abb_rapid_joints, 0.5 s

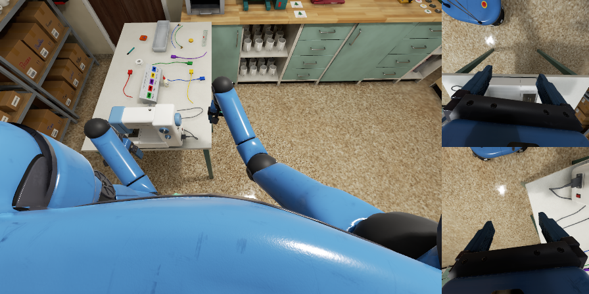R joints -32 32 74 0 -106 32, 539 68 1030, 0 0 -100, 0 100 0, 94. L joints 45 1 114 0 -114 -45, 324 462 1000, 0 0 -100, 0 100 0, 94. Torso joints 825. Camera 89 9 1728, 41 6 -91, 14 -99 0
T_ROB_R: MoveAbsJ [-31.7,32.0,74.2,0.0,-106.0,31.7], vmax, fine, tool0;
T_ROB_R: g_MoveTo 94.0;
T_ROB_L: MoveAbsJ [45.2,0.7,113.6,-0.1,-114.2,-45.4], vmax, fine, tool0;
T_ROB_L: g_MoveTo 94.0;
Set_torso [824.5];

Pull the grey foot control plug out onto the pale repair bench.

T_ROB_R: MoveAbsJ [-31.7,31.9,74.4,0.0,-106.2,31.7], vmax, fine, tool0;
T_ROB_L: MoveAbsJ [45.3,0.7,113.7,-0.1,-114.3,-45.4], vmax, fine, tool0;
Set_torso [772.2];
